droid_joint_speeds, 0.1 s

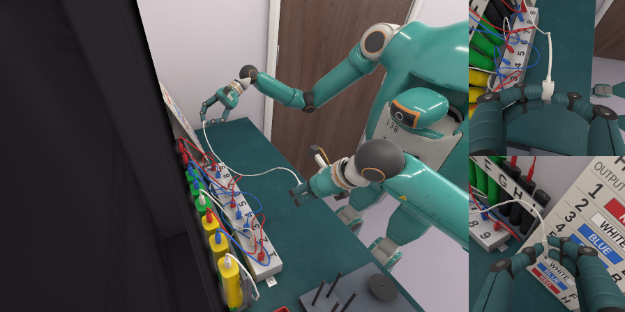R joints 20 31 29 100 49 -68 31, 559 -465 174, 86 14 -49, 41 -75 52, 4, tips 0 -13 144, 12 9 146, -12 8 146. L joints 60 26 -34 94 70 -87 60, 483 -23 166, 6 -53 -84, -100 -4 -5, 10, tips 0 15 129, 12 -13 130, -12 -11 130. Torso joints 484. Base. Camera 808 253 633, -34 -68 -65, -88 47 -4

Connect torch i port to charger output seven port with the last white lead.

[0.09, -0.62, -0.03, 0.48, -0.84, 0.24, 0.87, 1.00, 0.000, 0.000, 0.000, 0.000, 0.000, 0.000, 0.000, 0.000, 0.000, -0.22, 0.03, 0.11, 0.15, 0.00, 0.24, -0.09, 1.00, 0.000, 0.000, 0.000, 0.000, 0.000, 0.000, 0.000, 0.000, 0.000, 0.000, 0.000, 0.000, 0.00]
